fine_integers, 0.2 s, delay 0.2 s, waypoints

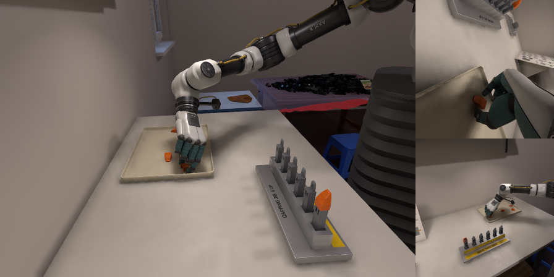R 456 -524 19, 36 -18 -91, 45 89 0, 18, tips 15 24 124, 15 70 125, 7 44 74, -10 41 66, -22 39 60. Base. Camera 867 -147 366, -73 -53 -44, -57 82 -4
45578,-52364,1891,6331,26589,-1367,1822,1489,2354,12427,1501,7000,12531,660,4353,7387,-976,4055,6628,-2153,3910,5953,0,0,0

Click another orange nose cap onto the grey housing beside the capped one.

45568,-52363,1894,6504,26634,-1449,946,1495,2985,12428,1503,6291,12541,654,4307,7286,-977,4054,6597,-2135,3911,5959,-31,-22,-1
